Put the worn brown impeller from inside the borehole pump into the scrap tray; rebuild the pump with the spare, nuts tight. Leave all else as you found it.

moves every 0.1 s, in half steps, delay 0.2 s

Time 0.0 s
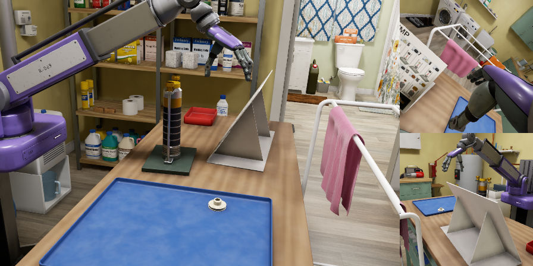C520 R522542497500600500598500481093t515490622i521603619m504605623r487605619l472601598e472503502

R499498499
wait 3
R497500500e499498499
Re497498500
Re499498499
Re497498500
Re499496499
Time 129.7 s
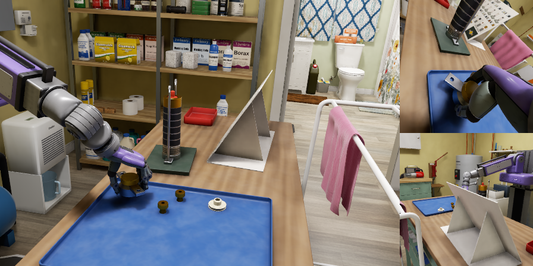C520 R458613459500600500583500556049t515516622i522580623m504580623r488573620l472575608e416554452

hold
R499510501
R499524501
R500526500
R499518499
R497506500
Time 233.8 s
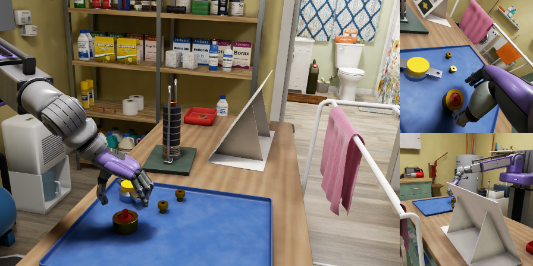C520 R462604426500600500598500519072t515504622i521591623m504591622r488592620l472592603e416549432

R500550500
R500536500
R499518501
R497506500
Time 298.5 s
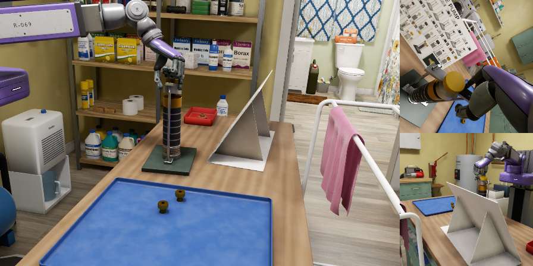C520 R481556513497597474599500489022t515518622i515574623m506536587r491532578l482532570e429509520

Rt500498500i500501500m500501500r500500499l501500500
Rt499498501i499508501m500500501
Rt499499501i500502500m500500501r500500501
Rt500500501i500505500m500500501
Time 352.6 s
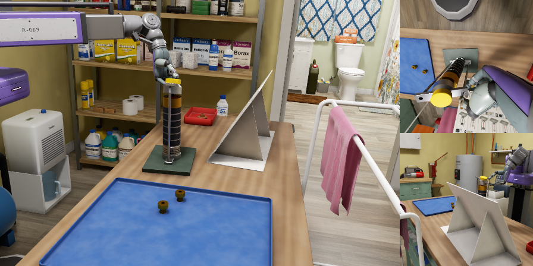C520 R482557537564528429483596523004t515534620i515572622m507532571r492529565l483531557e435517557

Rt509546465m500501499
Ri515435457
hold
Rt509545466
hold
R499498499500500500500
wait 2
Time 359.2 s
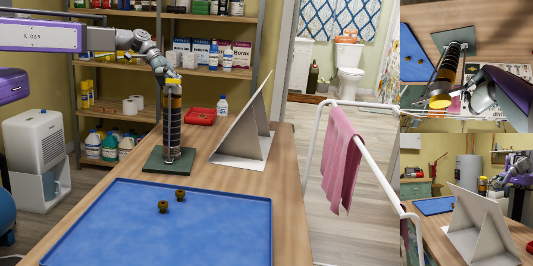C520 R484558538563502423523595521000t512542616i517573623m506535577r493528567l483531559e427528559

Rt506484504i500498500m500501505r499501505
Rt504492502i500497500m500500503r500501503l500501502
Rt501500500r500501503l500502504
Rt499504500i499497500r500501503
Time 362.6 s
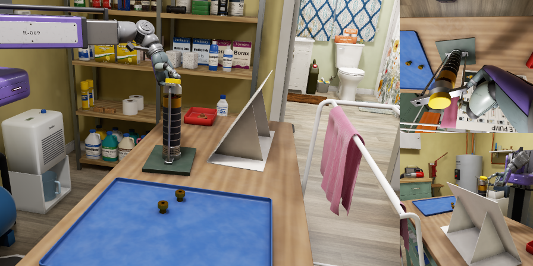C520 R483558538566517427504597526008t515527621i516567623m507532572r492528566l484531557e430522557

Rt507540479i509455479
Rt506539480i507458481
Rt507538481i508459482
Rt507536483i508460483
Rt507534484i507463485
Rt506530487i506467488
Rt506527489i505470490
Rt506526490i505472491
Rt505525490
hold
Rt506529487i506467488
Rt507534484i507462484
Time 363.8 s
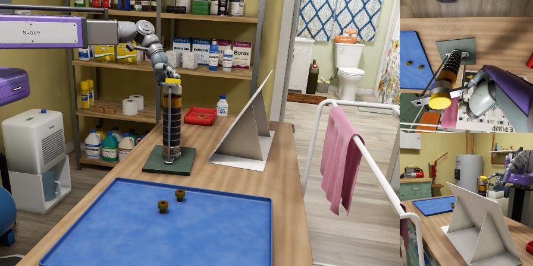C520 R483558538566517426504597525007t515527621i515567623m507533570r492529564l483531557e430522557

Rt507537482i508459482
Rt507538481i508458481
Rt508540479i509457479
Rt508539479i509457480
Rt508538480i508458481
hold
Rt508537482i508459482
Rt507535483i507461483
Rt507534484i507462484
Ri507463485
Rt507533484
Rt507533485i507464486
Ri507464486
hold
Rt507532486
hold
Ri507465487
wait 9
Rt509545473i511451473r500500499
Rt511552462i515443460
Rt511553461i515442459
Rt512554460i516440457
Rt512551462i516439456
hold
hold
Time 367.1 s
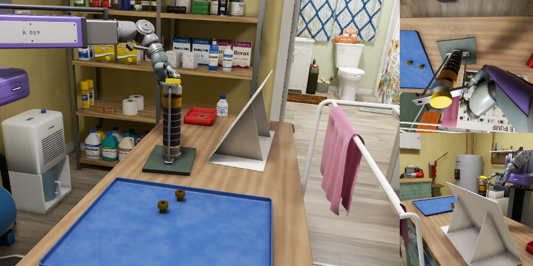C520 R483558537566516426504597525005t514531620i515569623m507533570r492529564l483531557e430522557

R499500501
R497498500
R497496500
Rt512548464i517436455
R499498501
hold
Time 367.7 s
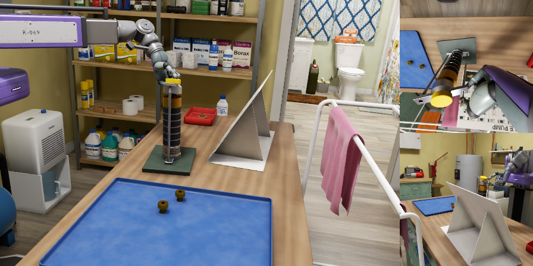C520 R483557537566516426504597525004t514533620i515572623m507533570r492529564l483531557e430521556

Rt512546466i518434454
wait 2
R497500500503500503500
R496498502504500507500
R496498502505500513500
R496498502503500514500
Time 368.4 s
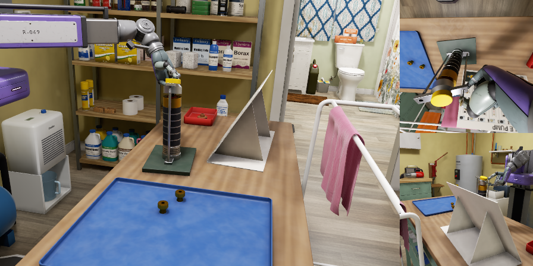C520 R483557537565517426503597525004t515534620i515572623m507533570r492529564l483531557e430521557

R496498502505500513500
R493500502504500510500
R493500502t509545467i518433453
hold
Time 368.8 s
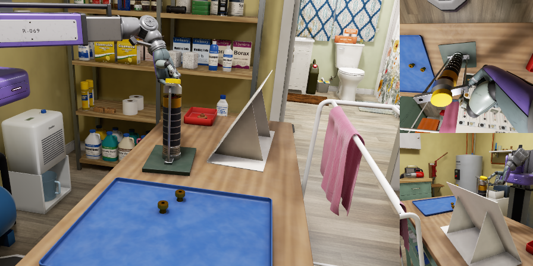C520 R483557537564523427494596526004t516534620i514573623m507533570r492529564l483531557e433518556

hold
R493502502503500497500
R496502502501500493500
R496502502500500486500
R496504502500500480500
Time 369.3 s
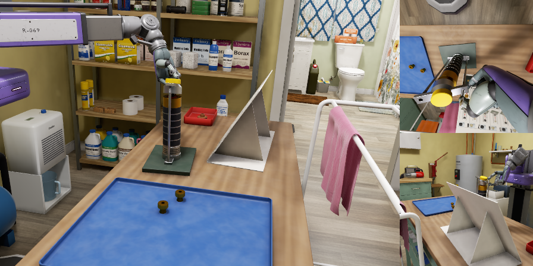C520 R483557537564524427495596526004t515534620i514573623m507533570r492529564l483531557e433518556

R499504501501500476500
R499504501500500477500
R500502503501498482500
R501502501501498487500
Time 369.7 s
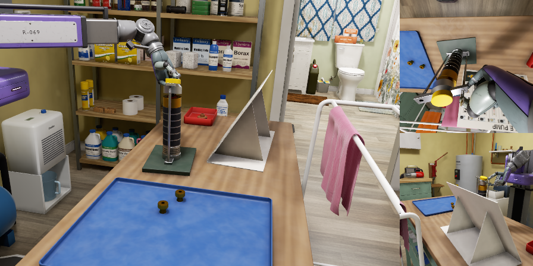C520 R483557537566513426508597525003t514534620i515572623m507533570r492529564l483531557e428523557

R500500503503500491500
hold
R502500504
hold
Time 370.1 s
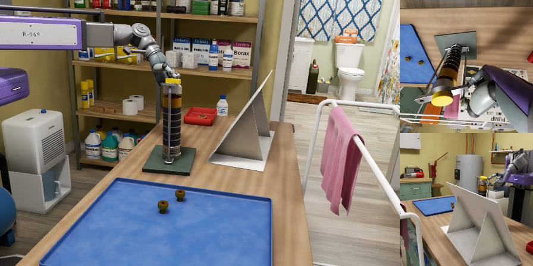C520 R483557537567508426515596524003t513534620i516572623m507533570r492529564l483531557e427524556

hold
R499502504503500506500t507526488i507456483
R497502503503500514500t499500500i501491499r500500501l500500501
R497502503503498517500t500500499i500501500r500501500l499500500
R497500503503498514500t500503499i500504500r500500499l500500499
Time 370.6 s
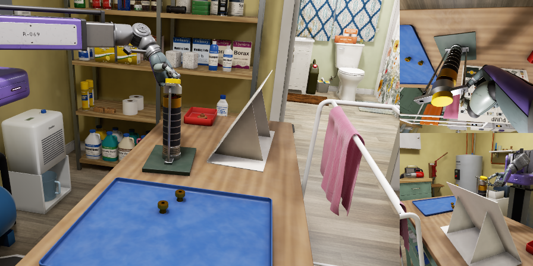C520 R483558537566511426511596524006t513530621i516569623m507533570r492529564l483531557e428523557

R497500500503500508500t501503499r500500499l501500500
Rt501503499i500503500l501500500
Rt502500498i500505500m500500501r500500501l500500501
Rt503494499i500508500m499501508r500500503l500499505
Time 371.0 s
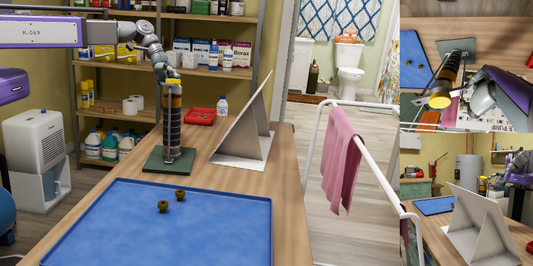C520 R483558538566517427504597526010t512528621i516573623m507533570r492529564l483531556e430522557

Rt504489500i499506500m499501511r499501510l500500509
Rt504489501m499502511l500500506
R499498499t501495502i499500500m500503508l500502508
Rt500500501i500499500m500502506r500501503
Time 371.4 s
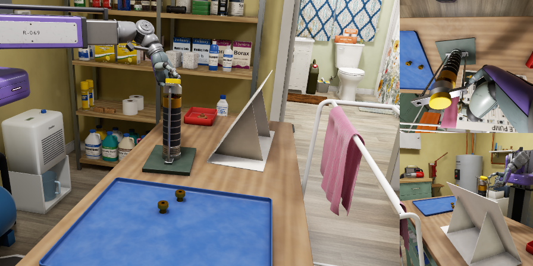C520 R483558538566517427504597526023t515519621i515580623m507534580r492530573l482530563e430522556

Ri500498500m500501503r500501503l500502506
Ri500497500m500501502r500501503l500501504
Ri500497500l500501502
Ri500497500m500501501l500500501
R497496503l500500501
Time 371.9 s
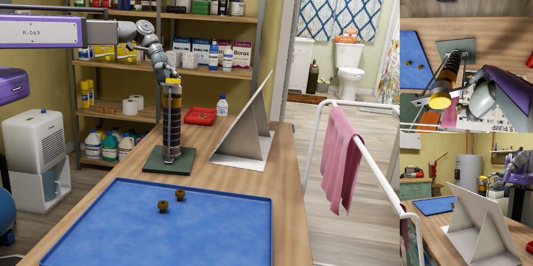C520 R483558538566517427504597526023t515519622i515578623m507536586r491531578l482532570e430522557

R496494510
R497488511
R497482506
R499484499
hold
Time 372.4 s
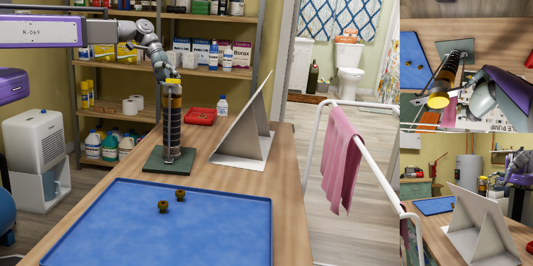C520 R482557540566517427504597526022t515519622i515576623m507536586r491531578l482532570e430520558

hold
R499498499
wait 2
R498496493
R498496490
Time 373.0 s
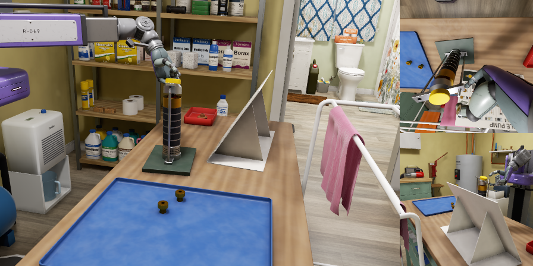C520 R482555540566517427504597526022t515519622i515576623m507536586r491531578l482532570e429519558

hold
hold
hold
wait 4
Ri501498501
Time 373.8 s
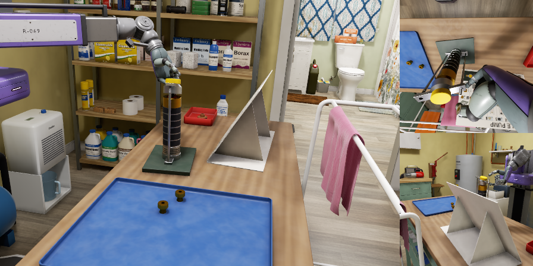C520 R482555539566517427504597526023t515519622i515577623m507536586r491531578l482532570e429519557

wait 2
Ri500498500
hold
R498498493
R498498490
hold
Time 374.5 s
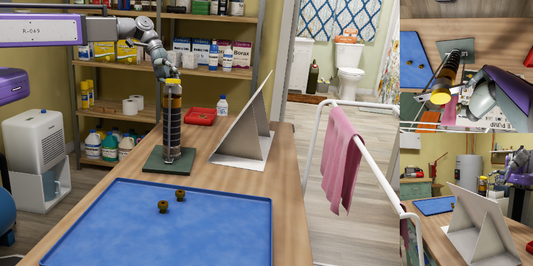C520 R482555539566517427504596526022t515519622i515576623m507537586r491531578l482532570e429519557

hold
R500500494i502497499
hold
hold
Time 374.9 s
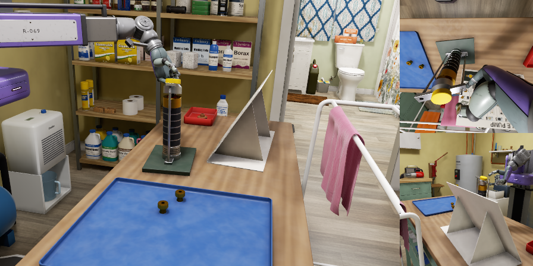C520 R482555538566517427504596526023t515519622i514577623m507537586r491531578l482532570e429519557

hold
R499488501i502497500
R499478507
R500476500
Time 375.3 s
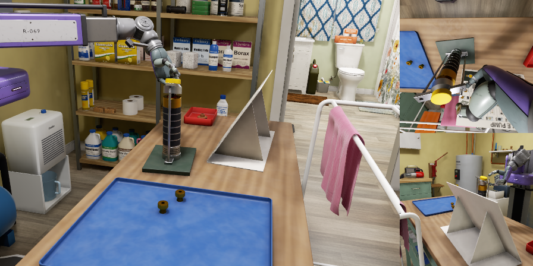C520 R482555539566517427504596526023t515519622i515577622m507537586r491531578l482532570e429519557

R498482487i501496500
R498490484
Ri501494501
Ri502492501
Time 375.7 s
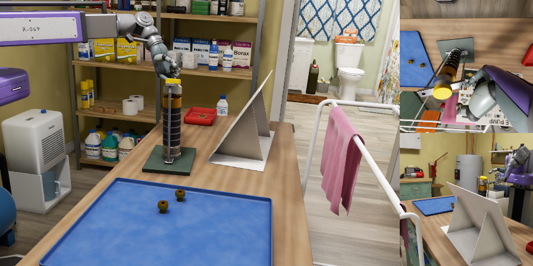C520 R482551539566517427504596526024t515519622i515580622m507537586r491531578l482532570e429516557

Ri502491500
Ri502491500
Ri503490500
Ri503489500
hold
Ri503488500
hold
Ri503487499
Ri503487499
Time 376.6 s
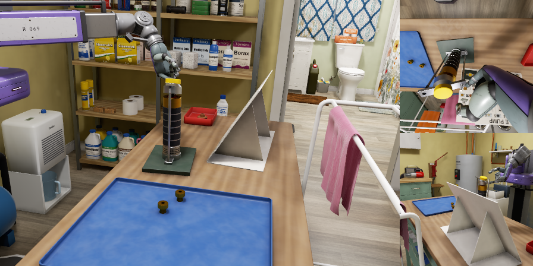C520 R482551539566518427504596527024t515519622i514579623m507537586r491531578l482532570e429516556

Ri503486499
hold
Ri503485499
R501500490
R500506489i503484498
R500506489
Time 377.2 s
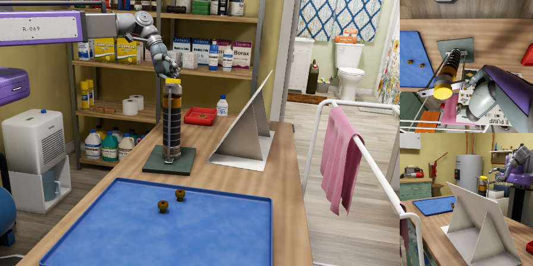C520 R482552539566518427504596527023t515519622i514578623m507537586r491531578l482532570e429516556

R501504487
R501500487
Ri504488499
Ri504489499
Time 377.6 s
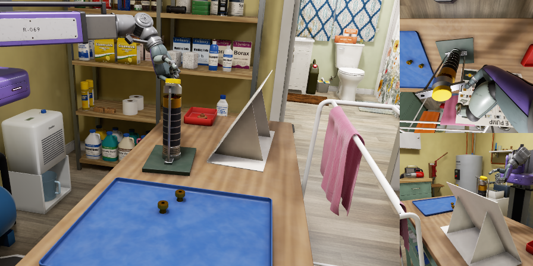C520 R482553539566518427504596527021t515519622i514574622m507537586r491531578l482532570e429517556

Ri504489500
hold
Ri504490500
hold
Ri504491499
R500504486
R500506486i504492499
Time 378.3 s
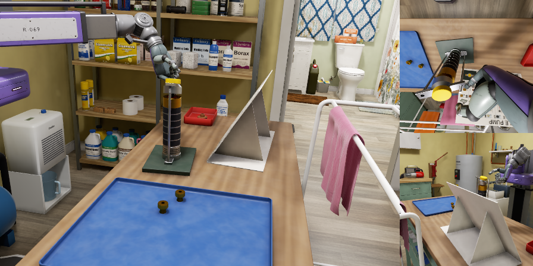C520 R482553539566518427504596527021t515519622i515574623m507537586r491531578l482532570e429517556

hold
R501502484i504494500
Ri504495500
Ri504496500
Ri504497500
Ri505498500
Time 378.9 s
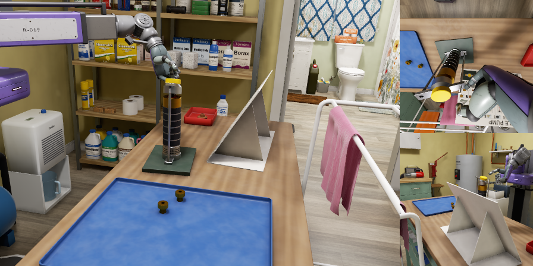C520 R482553539566518427504596527020t515519622i515572623m507537586r491531578l482532570e429517556

R500500486t500501500i503500500
R497490500t500505500i501502500
R493478513499502501500i500502500
R493474519506508497500i500502500
R495474517515514493500t499504500
R496478510524518490500t500503500
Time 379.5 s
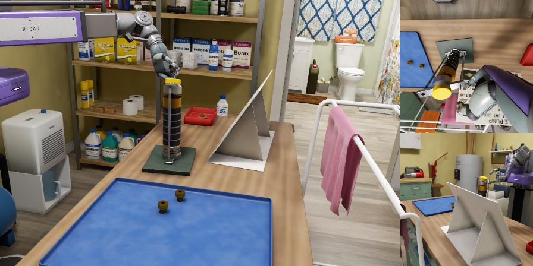C520 R481550541565519426505596529017t515523622i515575623m507537586r491531578l482532570e429514559

R496478502528520488500t500503500
R496480496529522487500t500503500
R496480496529522487500t500503500
R496480496529522487500
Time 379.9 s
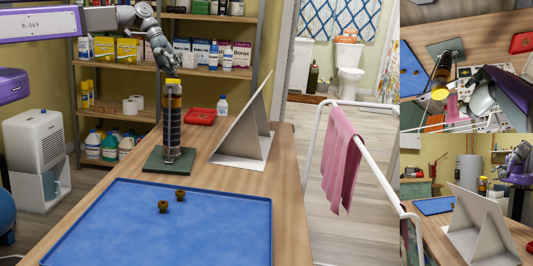C520 R480546542556528422518588544015t515527622i515576623m507537586r491531578l482532570e429509557

R496480496531522485500t500503500
R497482494531522485500
R497482494529522487500t500503500
R498484490529524487500
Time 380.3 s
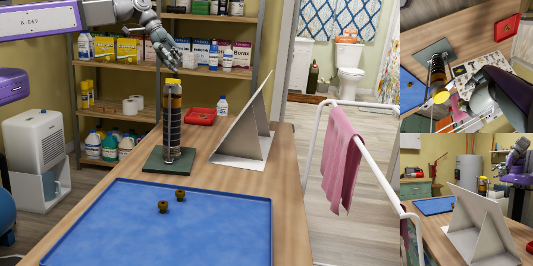C520 R479543542547540421534574558011t515530622i515576623m507537586r491531578l482532570e428504553

R501486484528524488500t500502500
R502488477528526491500t500502500
R502490474528526491500t500502500
R504492470528528491500t500502500
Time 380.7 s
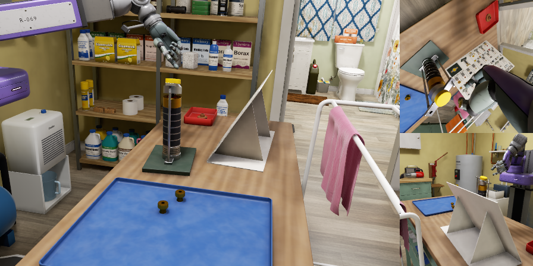C520 R479541539537552423550559564009t515533622i515576623m507537586r491531578l482532570e428500548

R502492472528526491500t500502500
R504490470528526491500t500502500
R504492473527526492500t500502500
R505492472527528492500
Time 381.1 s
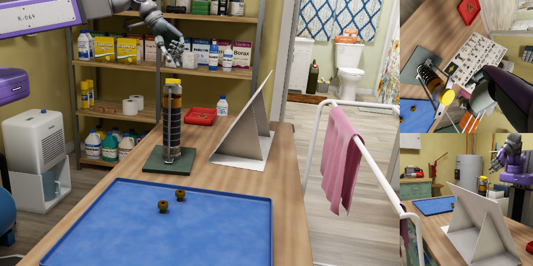C520 R480540534526565429565542563007t516535621i515576623m507537586r491531578l482532570e428498541

R502492472528528491500t499502500
R501492470528528491500
R501492470530526492500
R502494469528526494500t501504498i501493500r500500499l501500500
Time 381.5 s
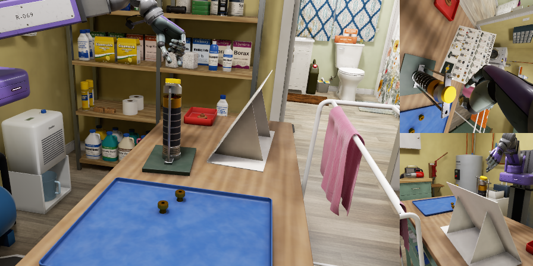C520 R480539529517577439579526555004t515537621i515576623m507537586r491531578l482532570e429496534

R502496469527528492500t503522489i503472495m500498497r500499496l501500498
R501500467525530494500t500499501i499499500m499500500r500500499l500500501
R499502466527530495500t499495503i499503501m500500501l500500501
R499504463527528495500i498508502r500500501
